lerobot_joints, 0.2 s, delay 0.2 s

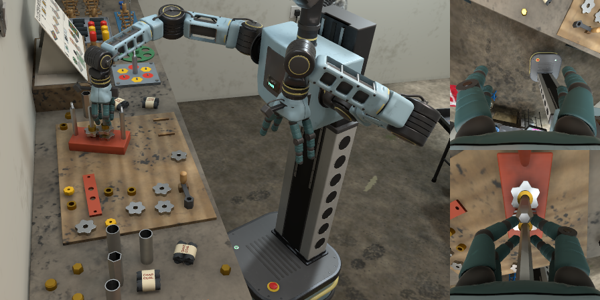R joints 100 50 -110 69 -80 81 -35, 564 -369 121, 0 0 -100, -62 -78 -1, 16, tips 18 -16 131, 19 16 131, -19 16 131, -19 -16 131. L joints 138 66 -104 109 -61 112 -44, 376 294 364, 0 0 -100, 0 -100 0, 112, tips 19 66 131, 19 -66 131, -19 -66 131, -19 66 131. Torso joints 641. Base. Camera 1104 984 1051, -50 -64 -59, -81 58 6
{"right_j1.pos": 100.0, "right_j2.pos": 50.4, "right_j3.pos": -109.6, "right_j4.pos": 69.0, "right_j5.pos": -79.6, "right_j6.pos": 80.9, "right_j7.pos": -34.6, "right_grip.pos": 14, "right_thumb_x.pos": 18.3, "right_thumb_y.pos": -16.1, "right_thumb_z.pos": 131.1, "right_index_x.pos": 18.6, "right_index_y.pos": 16.3, "right_index_z.pos": 131.0, "right_middle_x.pos": -18.6, "right_middle_y.pos": 16.3, "right_middle_z.pos": 131.1, "right_ring_x.pos": -18.6, "right_ring_y.pos": -16.4, "right_ring_z.pos": 131.1, "left_j1.pos": 138.3, "left_j2.pos": 66.3, "left_j3.pos": -103.6, "left_j4.pos": 109.1, "left_j5.pos": -61.0, "left_j6.pos": 112.5, "left_j7.pos": -43.7, "left_grip.pos": 100, "left_thumb_x.pos": 18.6, "left_thumb_y.pos": 66.1, "left_thumb_z.pos": 131.0, "left_index_x.pos": 18.6, "left_index_y.pos": -66.1, "left_index_z.pos": 131.1, "left_middle_x.pos": -18.6, "left_middle_y.pos": -66.1, "left_middle_z.pos": 131.1, "left_ring_x.pos": -18.6, "left_ring_y.pos": 66.1, "left_ring_z.pos": 131.0, "t1.pos": 641.2, "forward.pos": 0.0, "left.pos": 0.0, "turn_left.pos": 0.0}

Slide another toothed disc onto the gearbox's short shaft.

{"right_j1.pos": 110.1, "right_j2.pos": 50.3, "right_j3.pos": -109.8, "right_j4.pos": 71.2, "right_j5.pos": -76.8, "right_j6.pos": 90.4, "right_j7.pos": -31.0, "right_grip.pos": 46, "right_thumb_x.pos": 18.3, "right_thumb_y.pos": -34.1, "right_thumb_z.pos": 131.1, "right_index_x.pos": 18.6, "right_index_y.pos": 34.3, "right_index_z.pos": 131.0, "right_middle_x.pos": -18.6, "right_middle_y.pos": 34.4, "right_middle_z.pos": 131.1, "right_ring_x.pos": -18.6, "right_ring_y.pos": -34.4, "right_ring_z.pos": 131.2, "left_j1.pos": 138.3, "left_j2.pos": 66.3, "left_j3.pos": -103.6, "left_j4.pos": 109.1, "left_j5.pos": -61.0, "left_j6.pos": 112.5, "left_j7.pos": -43.7, "left_grip.pos": 100, "left_thumb_x.pos": 18.6, "left_thumb_y.pos": 66.1, "left_thumb_z.pos": 131.0, "left_index_x.pos": 18.6, "left_index_y.pos": -66.1, "left_index_z.pos": 131.1, "left_middle_x.pos": -18.6, "left_middle_y.pos": -66.1, "left_middle_z.pos": 131.1, "left_ring_x.pos": -18.6, "left_ring_y.pos": 66.1, "left_ring_z.pos": 131.0, "t1.pos": 641.4, "forward.pos": 0.0, "left.pos": 0.0, "turn_left.pos": 0.0}
